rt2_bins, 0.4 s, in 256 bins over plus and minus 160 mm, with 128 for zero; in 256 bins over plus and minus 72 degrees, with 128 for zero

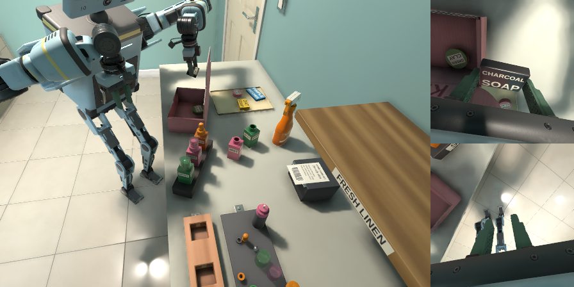R 460 -230 256, 0 0 -100, 0 -100 0, 30. L 396 231 164, 8 8 -99, -41 91 4, 72. Base. Camera 1061 -605 735, -36 59 -72, 83 56 4

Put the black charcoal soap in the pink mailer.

0 128 128 128 128 128 128 185 155 54 92 130 119 136 108 128 128 128
